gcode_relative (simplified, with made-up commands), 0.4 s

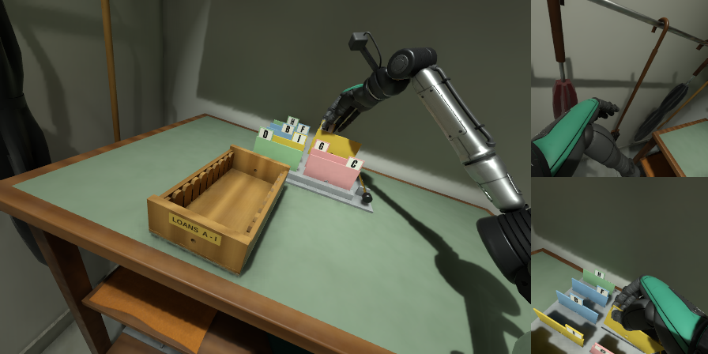R 659 -502 141, 28 22 -93, 76 -65 8, 0, tips 15 40 125, 22 55 125, 4 53 125, -13 49 122, -27 50 109. L 365 320 294, 51 -58 -63, -75 -67 1, 96, tips 15 12 123, 21 -106 124, 4 -106 125, -13 -107 122, -28 -104 102. Base. Head -33 9. Camera 283 -51 258, 68 -54 -50, -49 -84 24

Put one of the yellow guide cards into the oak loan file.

T1 G91 G1 X-5.6 Y15.4 Z83.9 A-0.3 B0.2 C0.0 S0.0
T1 M100 (thumb) -1.2 0.4 0.1
